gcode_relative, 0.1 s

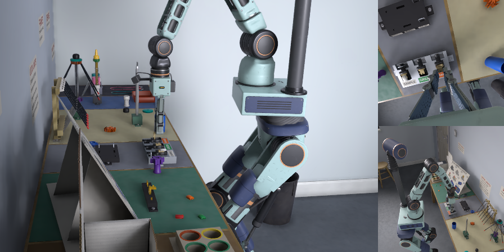R 378 134 814, 0 0 -100, 16 -99 0, 16. Base. Camera 346 1745 1322, -4 -95 -30, -100 3 4

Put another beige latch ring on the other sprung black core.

G91 G1 X0.3 Y0.2 Z-4.3 A0.0 B0.0 C0.0 S7.9
